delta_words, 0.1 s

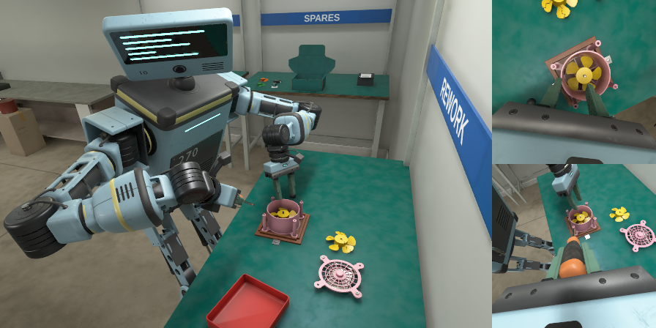R -66 494 701, 38 67 64, 86 0 -51, 30. L 98 634 917, 13 96 -23, -87 -1 -50, 45. Base. Camera 751, -3 49 87, 100 6 0

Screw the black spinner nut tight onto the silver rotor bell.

R up 1 away 1 close 30 L right 15 up 4 away 51 tipaway 5 ccw 3 tipleft 4 B500500500
